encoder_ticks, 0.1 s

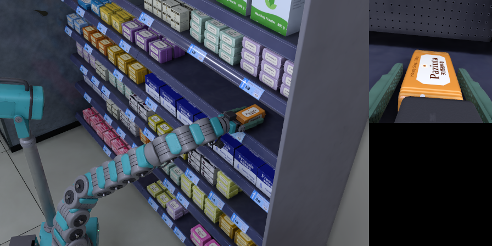R joints -33 12 18 0 16 22 -39, 815 78 1095, 87 48 -13, 49 -87 0, 80. Torso joints 203. Camera 422 -1173 2080, 8 78 -62, 99 -11 -1
1677,2188,2258,2047,2232,2294,1601,80,203

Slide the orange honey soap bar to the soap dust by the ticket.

1674,2183,2260,2052,2222,2292,1597,80,203
